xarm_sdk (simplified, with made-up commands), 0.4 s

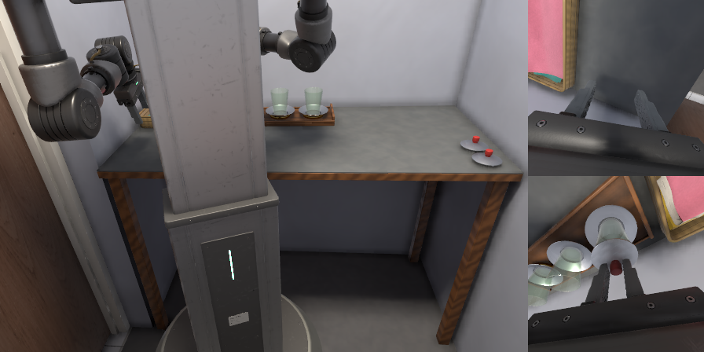R 525 -206 136, 28 -24 -93, 66 75 1, 22. L 397 150 130, 32 -13 -94, -88 34 -34, 61. Base. Camera -698 55 511, 83 -21 -52, -28 -96 -5
right.set_servo_cartesian([525.4, -206.4, 135.8, 179.6, 21.9, 138.2])
right.set_gripper_position(170)
left.set_servo_cartesian([397.5, 149.6, 130.3, -160.0, -0.1, -111.3])
left.set_gripper_position(471)
base.move(0.0, 0.0, 0.0)

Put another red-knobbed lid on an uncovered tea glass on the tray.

right.set_servo_cartesian([523.7, -205.4, 140.6, 179.6, 21.8, 138.2])
right.set_gripper_position(275)
left.set_servo_cartesian([397.5, 149.4, 130.3, -160.0, -0.1, -111.3])
base.move(-0.1, 0.0, 0.0)
